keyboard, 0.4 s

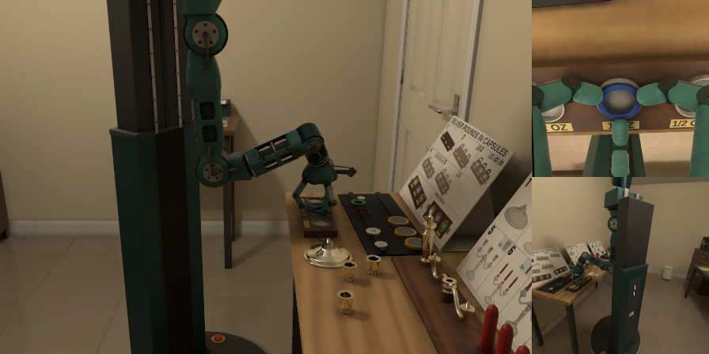R 153 576 1406, 0 100 -1, -53 0 -85, 39, tips 0 -29 136, 24 14 136, -24 14 136. Base. Camera 602, 0 32 95, 100 0 0

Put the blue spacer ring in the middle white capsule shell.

> x2 thumb 0 -2 1 index 3 2 1 middle -3 3 2
